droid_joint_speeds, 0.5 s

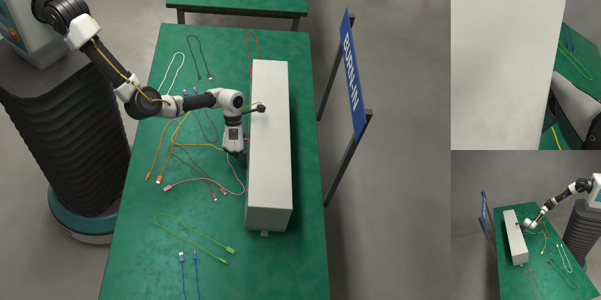R joints -3 47 66 20 -86 138, 236 -678 38, 18 -10 -98, -83 -55 -10, 0, tips 18 35 106, 19 55 108, 6 46 63, -10 44 56, -22 42 50. Torso joints 439. Base. Camera -530 -1156 1344, 47 34 -82, 62 -79 3

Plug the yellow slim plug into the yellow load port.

[-0.08, 0.05, 0.08, 0.12, 0.05, 0.09, 1.00, 0.000, 0.000, 0.000, 0.000, 0.002, 0.001, 0.000, 0.000, 0.000, 0.000, 0.000, 0.000, 0.000, 0.000, 0.000, 0.000, 0.000, 0.000, 0.000]
